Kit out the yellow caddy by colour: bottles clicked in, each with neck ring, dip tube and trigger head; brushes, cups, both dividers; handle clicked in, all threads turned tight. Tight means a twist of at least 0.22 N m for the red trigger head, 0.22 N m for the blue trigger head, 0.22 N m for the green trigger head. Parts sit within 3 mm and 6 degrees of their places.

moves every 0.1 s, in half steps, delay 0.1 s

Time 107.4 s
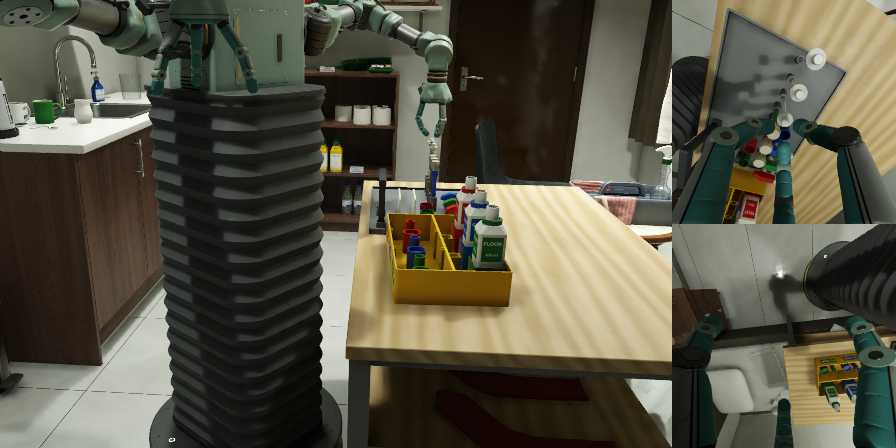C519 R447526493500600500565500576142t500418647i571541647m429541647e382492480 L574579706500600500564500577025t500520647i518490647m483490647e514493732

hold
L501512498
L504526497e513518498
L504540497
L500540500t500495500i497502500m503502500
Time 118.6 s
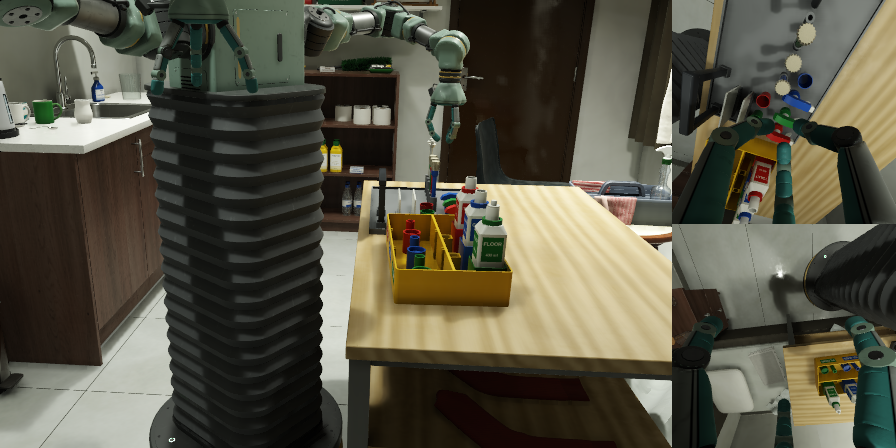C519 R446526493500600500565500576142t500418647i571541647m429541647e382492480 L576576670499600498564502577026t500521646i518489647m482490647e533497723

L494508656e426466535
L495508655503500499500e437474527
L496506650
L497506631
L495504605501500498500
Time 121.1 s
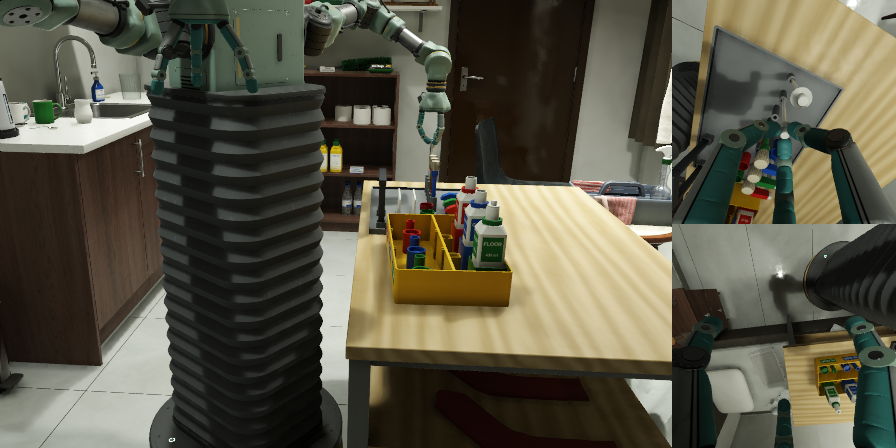C519 R446526493500600500565500576142t500418647i571541647m429541647e382492480 L575587717500600500564500577010t500513646i511494646m488494647e517491731

L497398501e470464504
L496374498m508504496e467456502
L498360492t500495497e469450499
L499360481t500494497i492505496m509504495e480446491
L506368455e494448485
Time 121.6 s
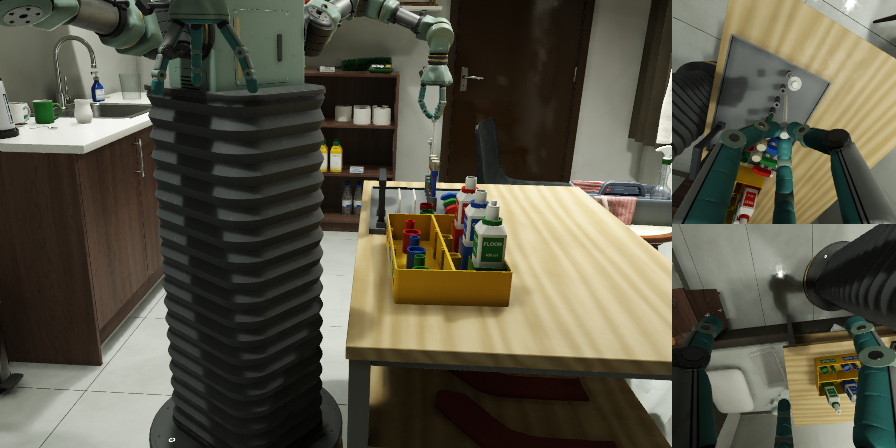C519 R446526493500600500565500576142t500418647i571541647m429541647e382492480 L575564716500600500564500577009t500512646i511494646m488494647e511483731

L511382426500500500500e513458480
L514412391
L512442365
L507466349
L504476347
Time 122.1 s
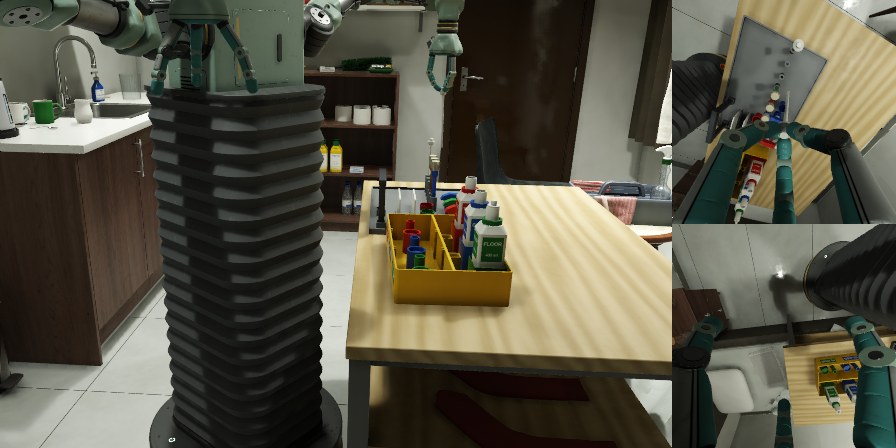C519 R446526493500600500565500576142t500418647i571541647m429541647e382492480 L578544696500600500564500577009t500512646i511494647m489494647e514475727

L500480345e586536467
L499482351498500499500
L498484378
L497488409e570552468
L498490433e556548472
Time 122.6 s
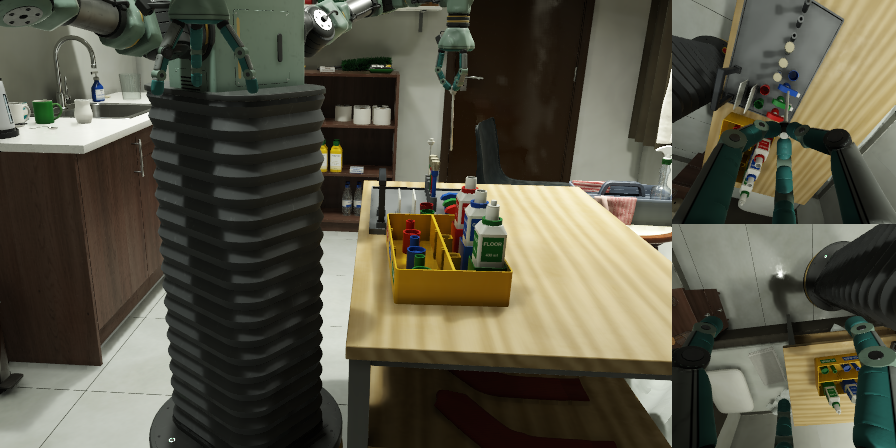C519 R447526493500600500565500576142t500418647i571541647m429541647e382492480 L579540665500600501564499577009t500512646i511494647m489494647e532482720

L498490442498500499500e552548471
L497492446e544526469
L497492443e538496464
L497490439e532464458
L498490433
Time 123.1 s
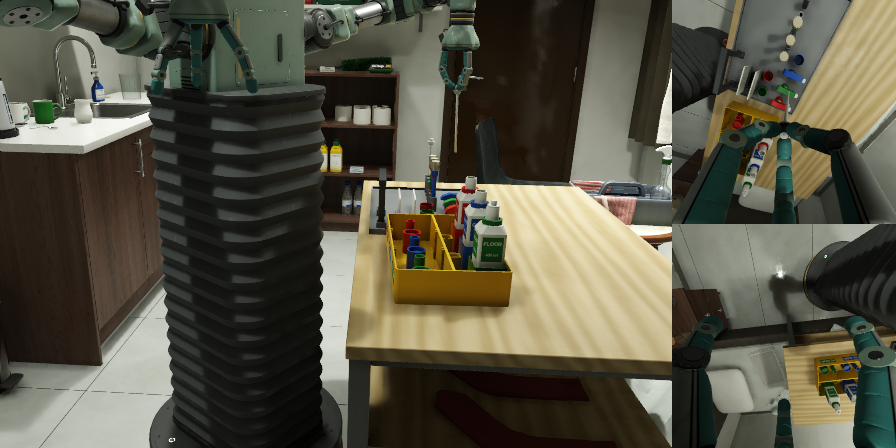C519 R446526493500600500565500576142t500418647i571541647m429541647e382492480 L579539652501600500564499577009t500512646i511494647m489494647e542488713

L498490428
L498490419498500499500
L498486394
L497484368
L496484348
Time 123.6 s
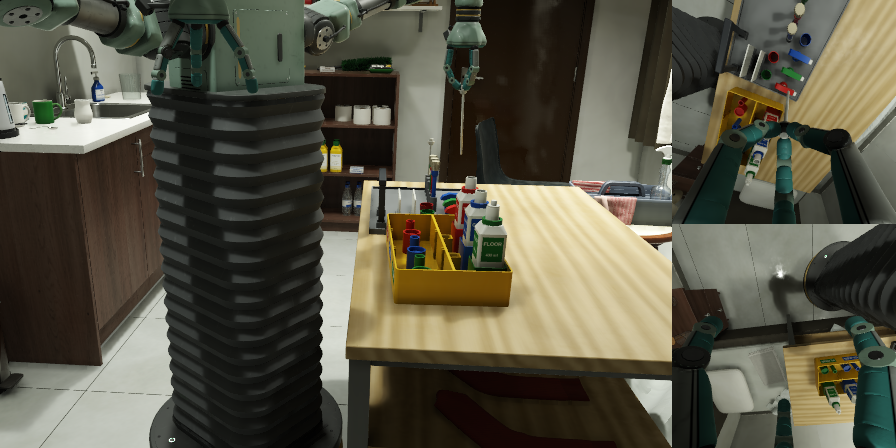C519 R446526493500600500565500576142t500418647i571541647m429541647e382492480 L580537634501600501564499577009t500512646i511494647m489494647e549475701

L496486341
L496488341e538456350
L495488342496500498500e532470349
L496490345e524480347
L497492346e514486344
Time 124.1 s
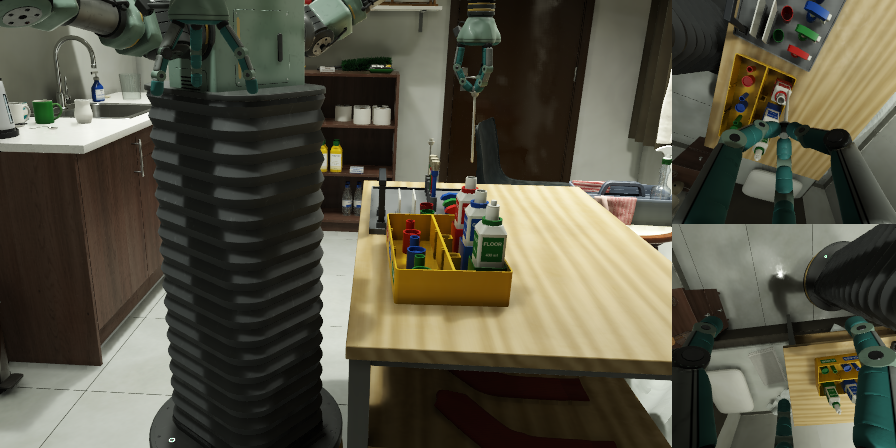C519 R446526493500600500565500576142t500418647i571541647m429541647e382492480 L579535600501600501564499577009t500512646i511494647m489494647e558462670

L499498347e508498343
L499508356e514528357
L499524385e524560393
L498532424e533578431
L501524464e524560468
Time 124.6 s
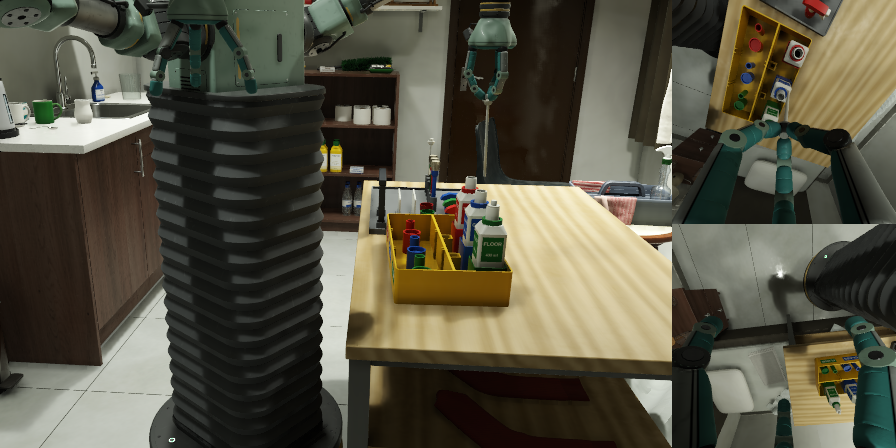C519 R446526492500600500565500576142t500418647i571541647m429541647e382492480 L579537569502600500564499577009t500512646i511494647m489494647e562464639

hold
hold
L497498505
hold
hold
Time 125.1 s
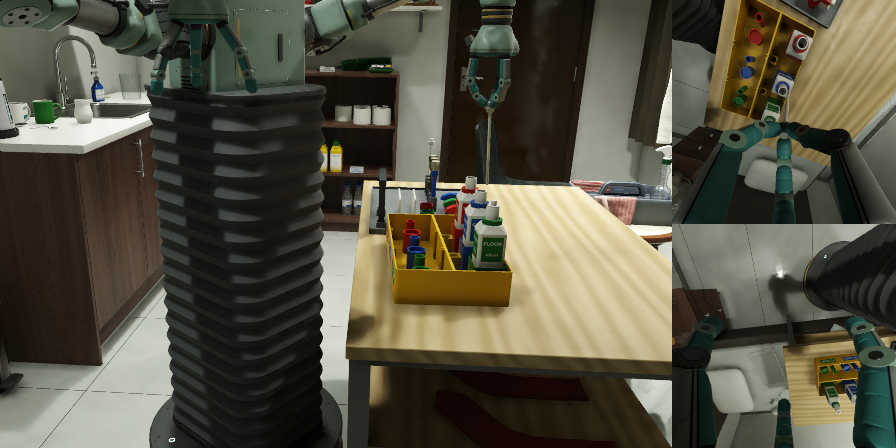C519 R446526493500600500565500576142t500418647i571541647m429541647e381492480 L579539566502600499564499577009t500512646i511494647m489494647e565471636

L498500504496500503500
L499502506493500508500
L498502508492500511500
L498502508492500511500
hold
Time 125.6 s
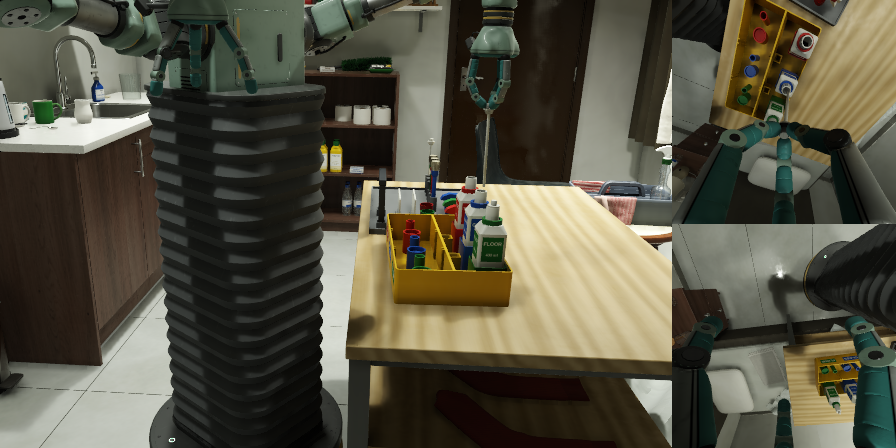C519 R446526493500600500565500576142t500418647i571541647m429541647e382492480 L579540566497600496564505577009t500512646i511494647m489494647e566473637

L499504506
L498520504
L498544504
L499570502
L501588503e510534482
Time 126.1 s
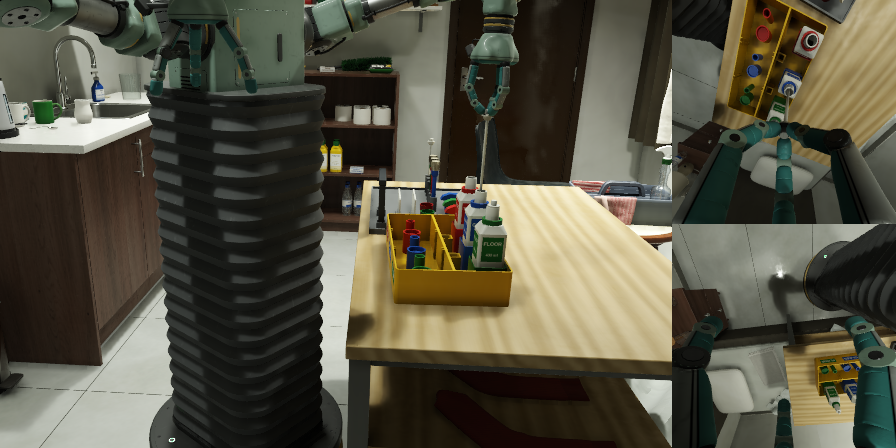C519 R446526493500600500565500576142t500418647i571541647m429541647e382492480 L579545566495600494563507577009t500512646i511494647m489494647e567475639

L500600504e504522475
L498604504e498510467
L497584505e497506469
L497548505e498504478
hold
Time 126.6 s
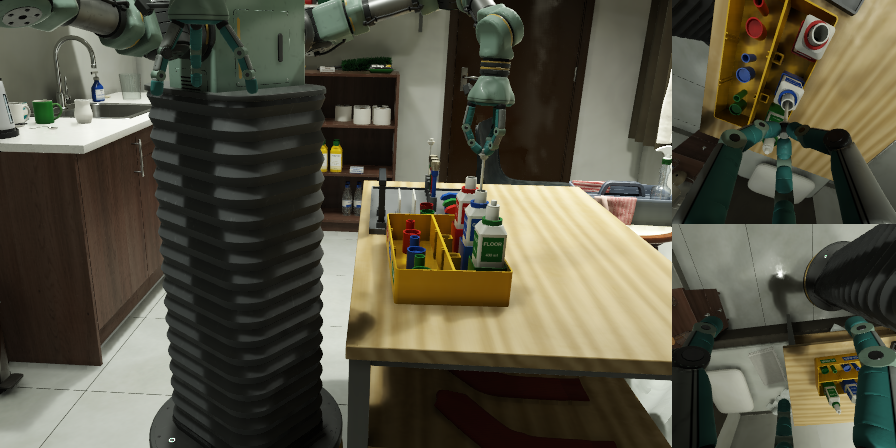C519 R446526493500600500565500576142t500418647i571541647m429541647e382492480 L579566567495600494563507577009t500512646i511494647m489494647e568479635

hold
hold
hold
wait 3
L500498504
hold
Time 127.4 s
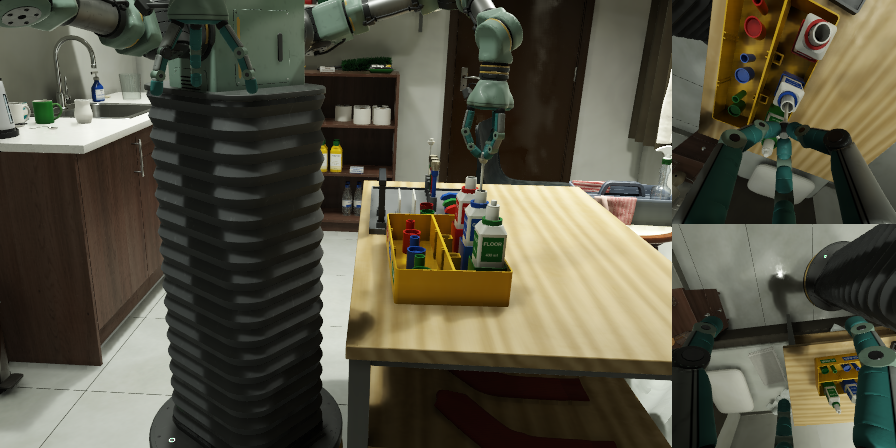C519 R446526493500600500565500576142t500418647i571541647m429541647e382492480 L579566567495600494563507577009t500512646i511494647m489494647e567479634

hold
L500498504
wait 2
R499500502 L498500504
R499510502e505512498 L498510504e500516496
R498526504e505530498 L498526504e500532496
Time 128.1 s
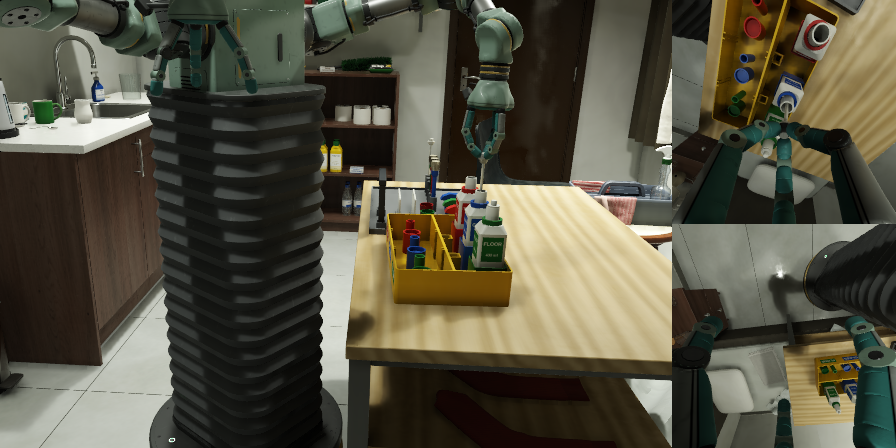C519 R446526493500600500565500576142t500418647i571541647m429541647e382492480 L579567567495600494563507577009t500512646i511494647m489494647e568479634

R500546504e505548498 L498546504e501550494
R500560504e504558497 L499560502e501560494
R501554503e504554497 L499554502e501558494
R499548502e503548499 L501548503e500552496
R498542504e505546498 L499540502e499548497
